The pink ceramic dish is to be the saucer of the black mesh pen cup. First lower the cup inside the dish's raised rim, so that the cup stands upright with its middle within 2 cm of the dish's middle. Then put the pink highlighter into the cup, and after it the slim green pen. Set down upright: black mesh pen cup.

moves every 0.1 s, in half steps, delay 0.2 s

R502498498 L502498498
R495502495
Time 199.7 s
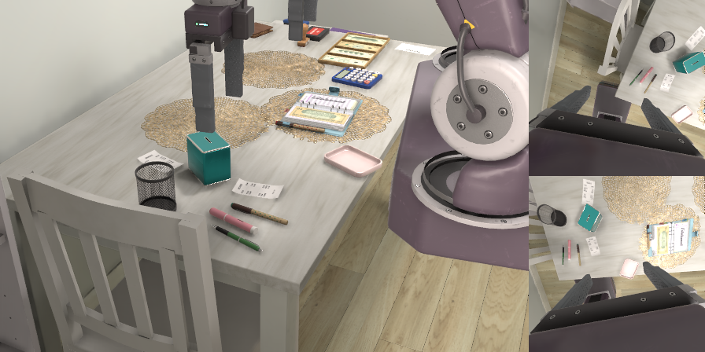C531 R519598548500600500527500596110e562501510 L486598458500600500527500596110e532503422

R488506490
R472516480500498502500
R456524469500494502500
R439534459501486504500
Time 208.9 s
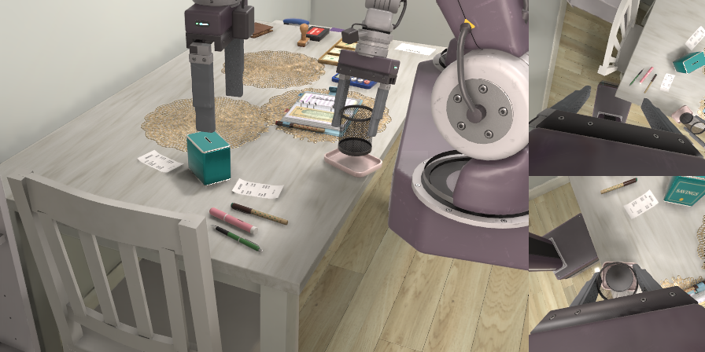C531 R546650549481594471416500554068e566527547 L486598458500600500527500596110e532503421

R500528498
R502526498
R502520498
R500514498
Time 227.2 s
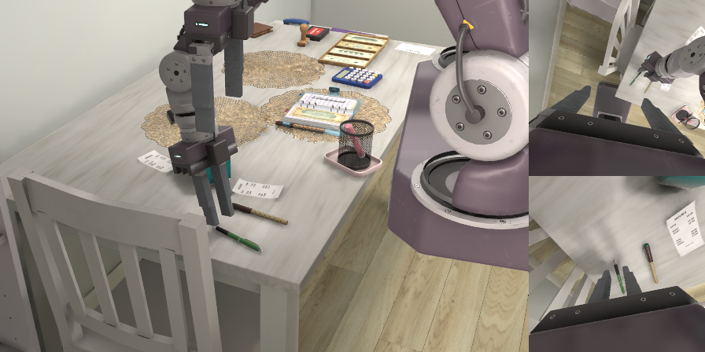C531 R482665489520597483565500576027e514554496 L486598457500600500527500596110e532503422

hold
R502502500
hold
hold
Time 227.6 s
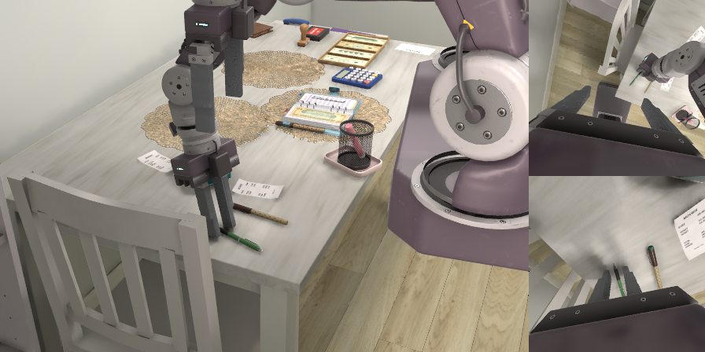C531 R483670488520597483565500576027e513558496 L486598457500600500527500596110e532503422

hold
R502498500500500500473
hold
hold
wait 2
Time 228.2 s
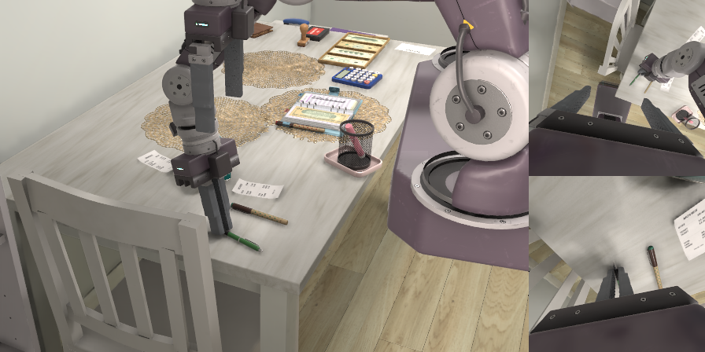C531 R483670488520597483565500576007e514558496 L486598457500600500527500596110e532503422

R502490500
R502480500
R500470500
R502458500
R505440503501496504500
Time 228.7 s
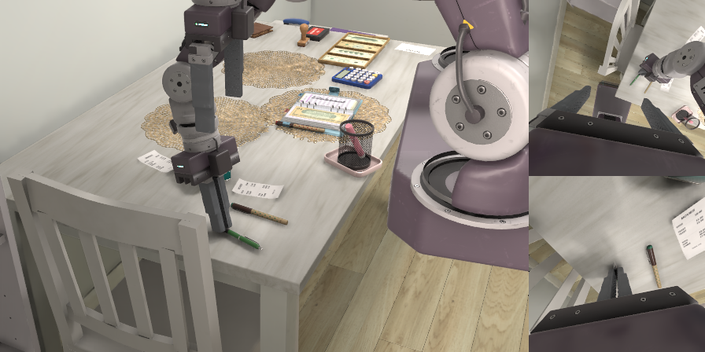C531 R483668489519597483565500576007e514556496 L486598457500600500527500596110e532503422

R509426507499490508500
R514422514497482517500
R520430521496476523500
R523442527494472525500
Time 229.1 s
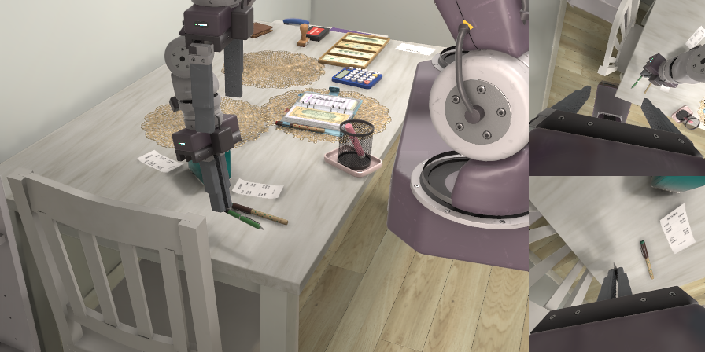C531 R484657489516597484562503578007e516544496 L486598457500600500527500596110e532503422

R525452526496472527500
R527458528496472527500
R529462530496472525500
R529468530494474525500
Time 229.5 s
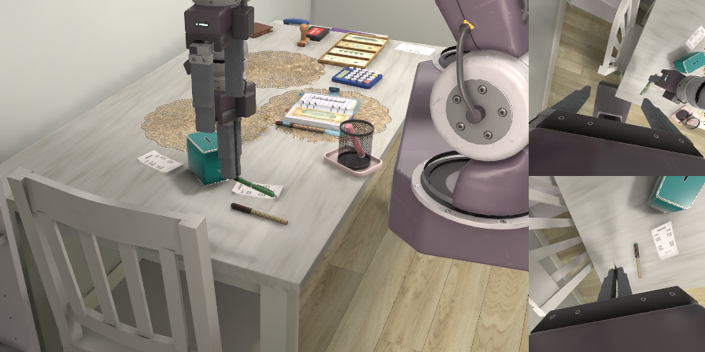C531 R488644494501598482544516588007e526526500 L486598457500600500527500596110e532503422

R529472528496476523500
R529476528498476523500
R528478526497476521500
R529480528495476521500
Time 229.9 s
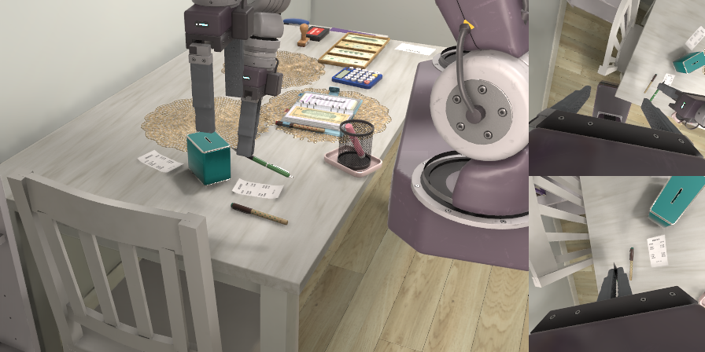C531 R494637501486596477524525594007e535517506 L486598458500600500527500596110e532503422

R531482529496476523500
R533482531496474525500
R536482533498472527500
R538482534496472527500
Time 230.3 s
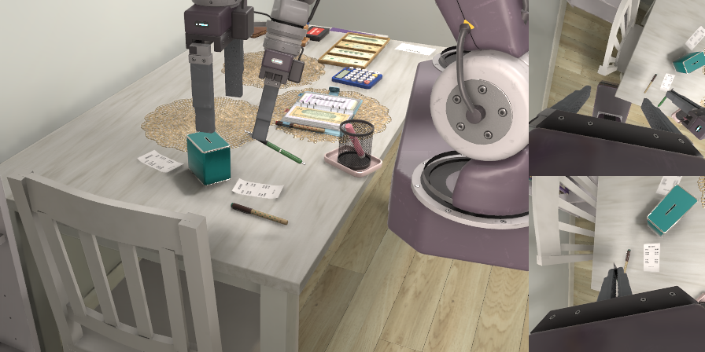C531 R500633507475592471503531595007e542513513 L486598458500600500527500596110e532504422

R538482534496472527500
R538482534496470527500
R540482532496470527500
R540482534496472527500
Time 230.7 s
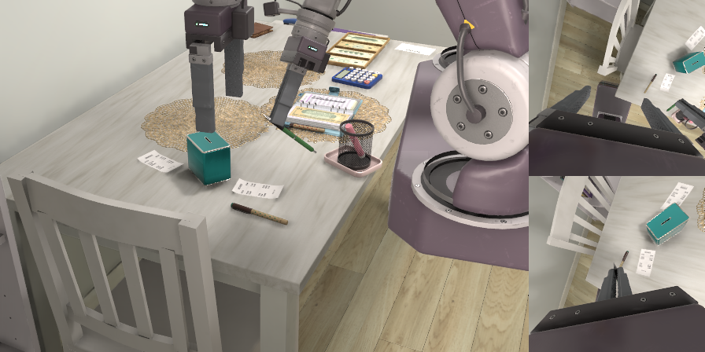C531 R507629515463585463478531593007e550512523 L486598458500600500527500596110e532504422

R540482534497472529500
R542482534494472527500
R540480534494472527500
R540480534496472527500
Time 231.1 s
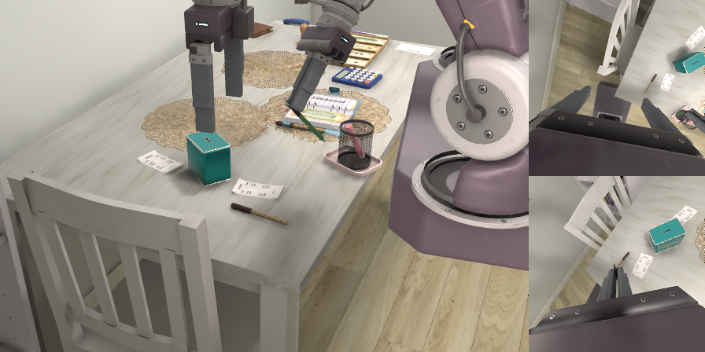C531 R515625522455575452454527584007e559515533 L486598458500600500527500596110e532504422

R540482532496472527500
R542482532494472527500
R544482533494472527500
R547482539496474527500
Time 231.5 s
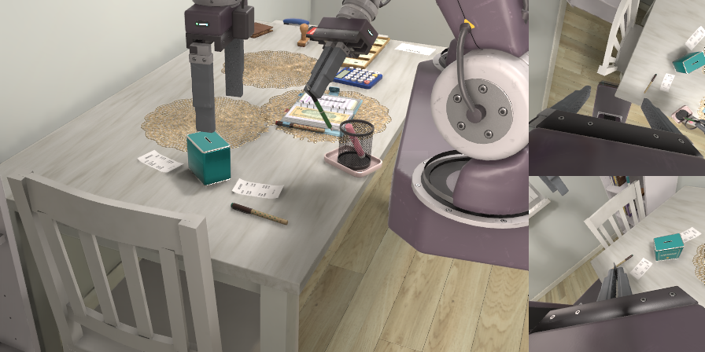C531 R524621530452564440433518572007e566521543 L486598458500600500527500596110e532504422

R551482542496474527500
R554486548495480521500
R554492548496486513500
R538504534499492506500
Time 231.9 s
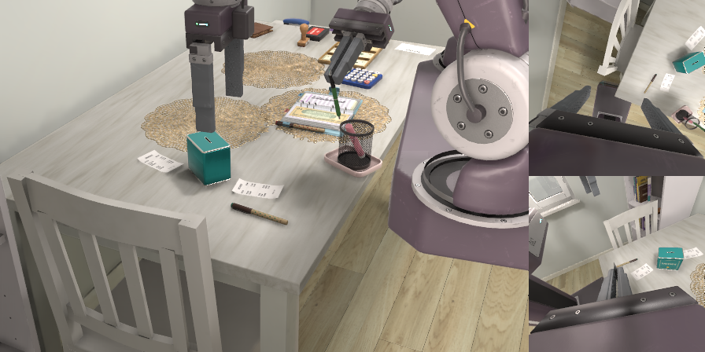C531 R534618539454552428418505557007e573530551 L486598458500600500527500596110e532503422

R519514517
R505512505
hold
hold
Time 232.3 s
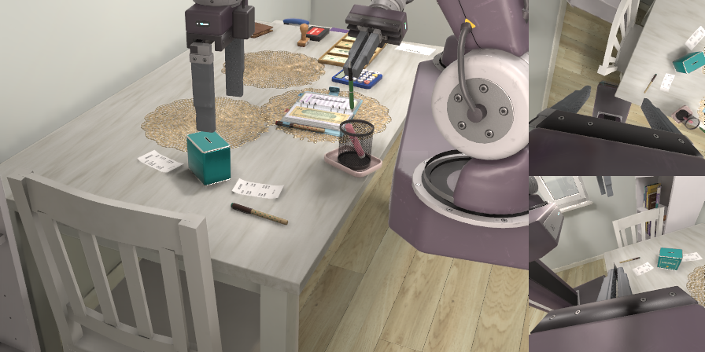C531 R542618546456548424414500551007e577538555 L486598458500600500527500596110e532503421

hold
R502508500500498500500
R505520503500496500500
R507540507500492500500
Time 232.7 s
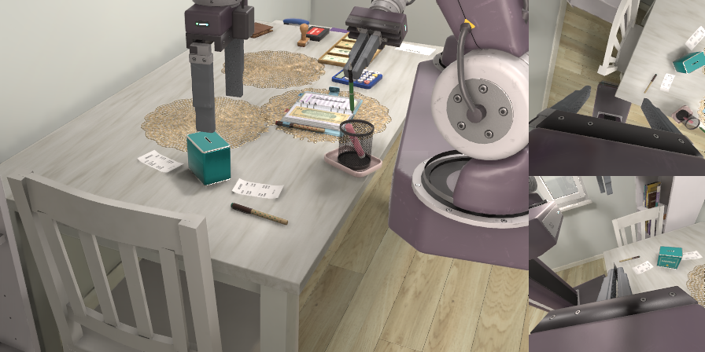C531 R542619547456548424414500551007e577539556 L486598458500600500527500596110e532503421

R510556511502488500500
R510566513502490500500
R508570513502494500500
R508566513
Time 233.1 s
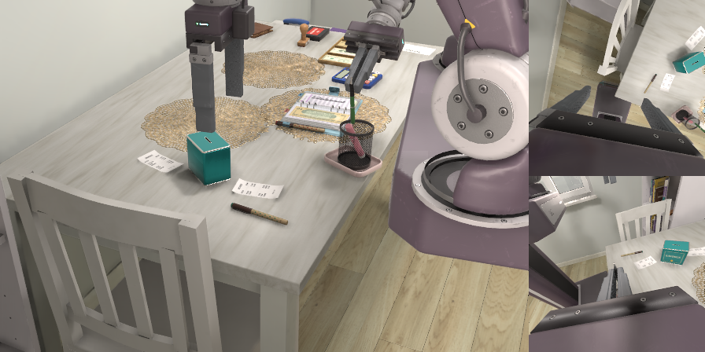C531 R544629549461548421410500544007e576547559 L486598458500600500527500596110e532503421

R508558511
R505542507
R503530506
R503520504
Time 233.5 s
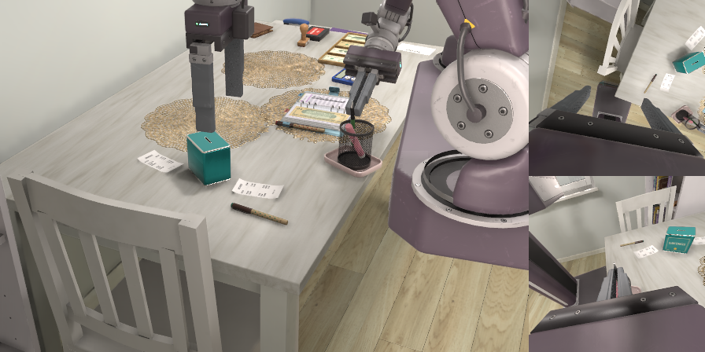C531 R546642552463548421410500543007e576563561 L486598458500600500527500596110e532503421

R502516502
R502508500
hold
hold
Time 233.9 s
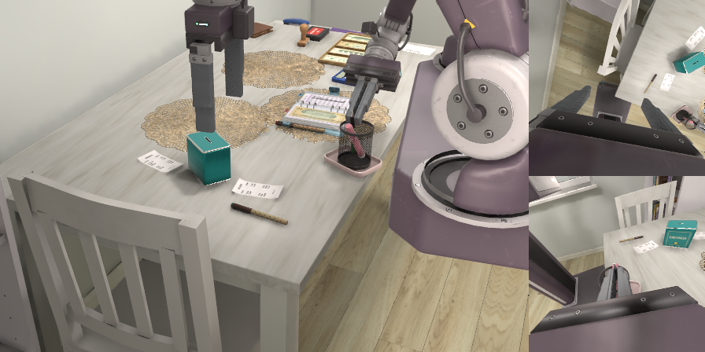C531 R546646553462548421410500543007e577569561 L486598458500600500527500596110e532503421

hold
R500498500500500500500
hold
hold
hold
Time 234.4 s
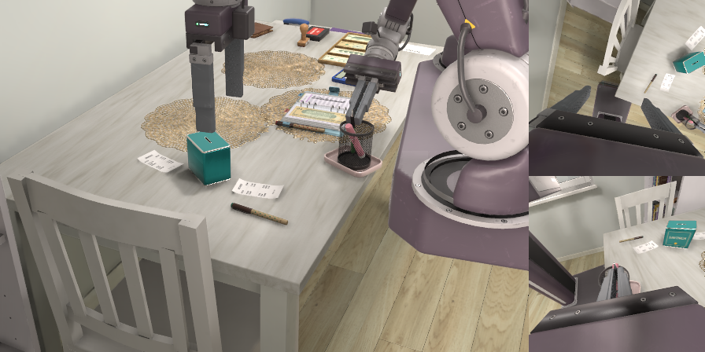C531 R546646553462548421410500543007e577569561 L486598458500600500527500596110e532504422

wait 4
R502498498500500500511
hold
hold
hold
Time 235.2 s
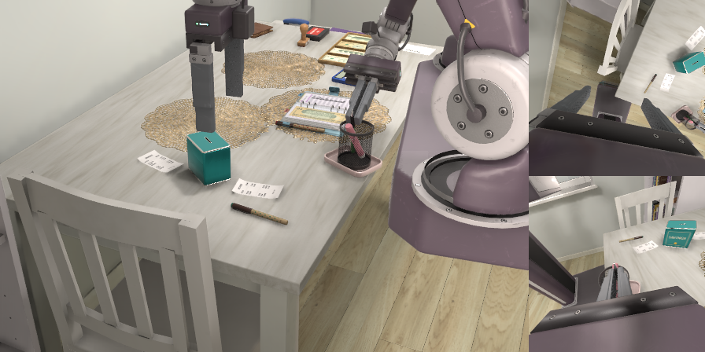C531 R546646553462548421410500543007e577569561 L486598458500600500527500596110e532504421

R500496500
R503490506
R508480511
R514466522
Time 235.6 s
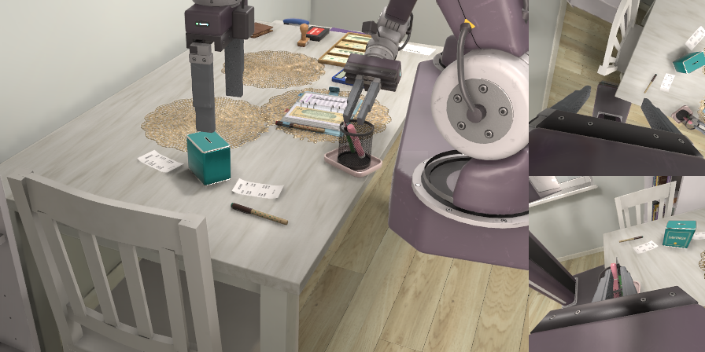C531 R546646553462548421410500543018e577569561 L486598458500600500527500596110e532503421

R515456528
R514460524
R510472515
R505484505
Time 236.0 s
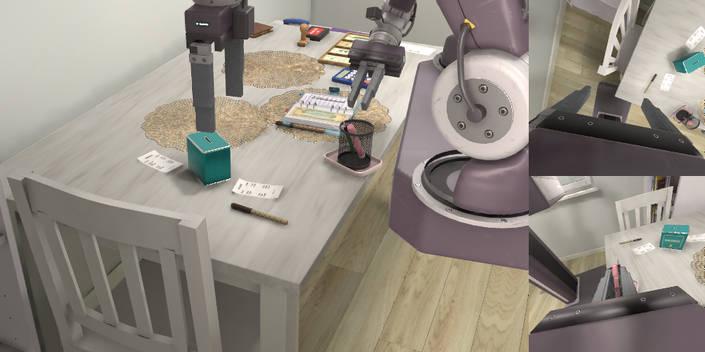C531 R549639558462548421410500543018e578568561 L486598458500600500527500596110e532503422

R500494500
R500498498
hold
hold
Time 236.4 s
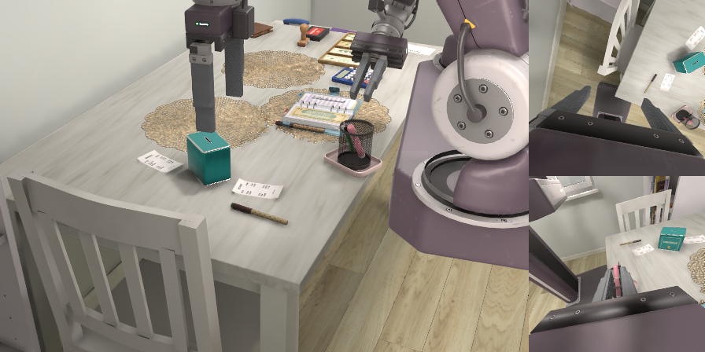C531 R549637560462548421410500543018e579567561 L486598458500600500527500596110e532503421

hold
R502486500502500500540
R503472504502500500540
R505452507500500500540
R508434511500500500540
R508426513500500500522
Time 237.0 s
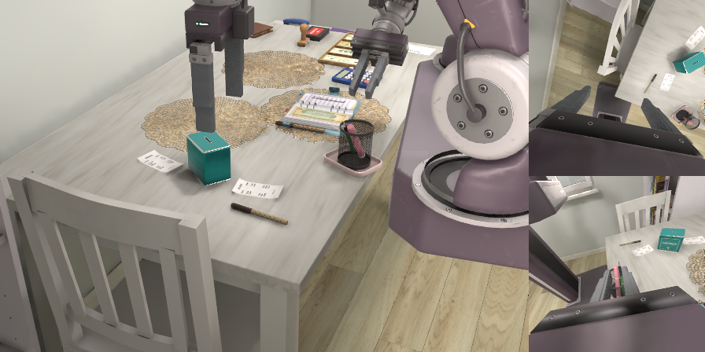C531 R550634560462549421410500543038e579565561 L486598458500600500527500596110e532503421

R508428511
R505444507
R503462504
R502480502
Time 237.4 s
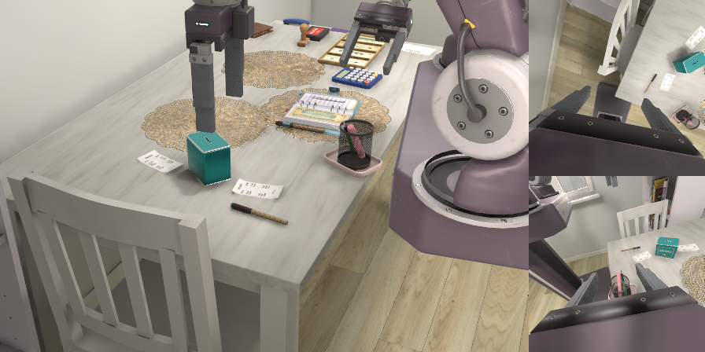C531 R551620563462549421410500543080e580556561 L486598458500600500527500596110e532504422

hold
hold
hold
hold
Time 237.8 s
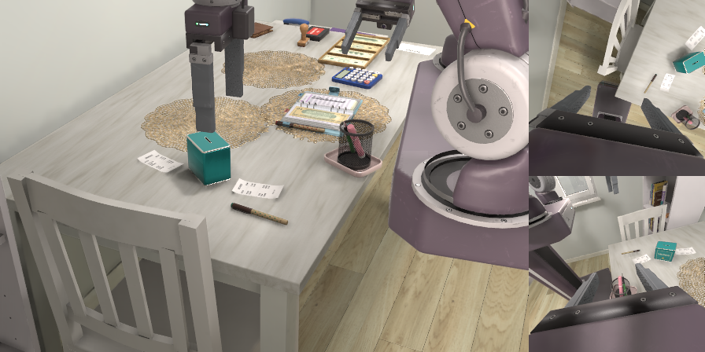C531 R552615564462549421410500543080e581554560 L486598458500600500527500596110e532504422

hold
R501498496
hold
hold
hold
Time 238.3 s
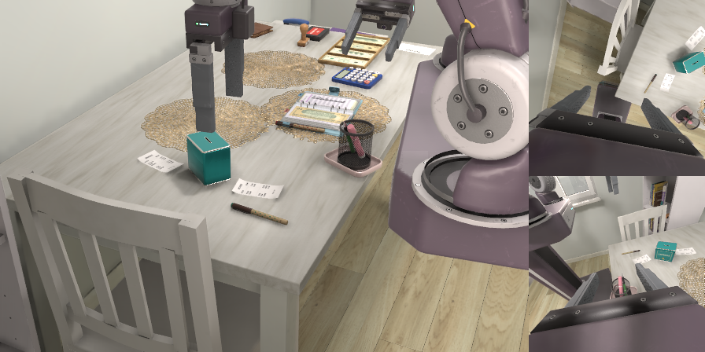C531 R552615564462549421410500543080e581554560 L486598458500600500527500596110e532503421

hold
hold
hold
hold
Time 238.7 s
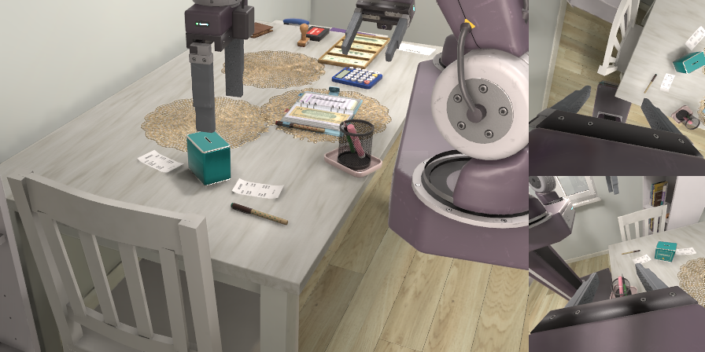C531 R552615564462549421410500543080e581554560 L486598458500600500527500596110e532503421

hold
hold
hold
hold
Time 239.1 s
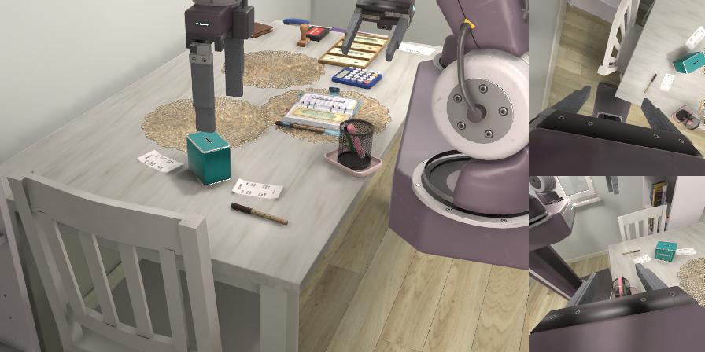C531 R552615564462549421410500543080e581554560 L486598458500600500527500596110e532503421

done
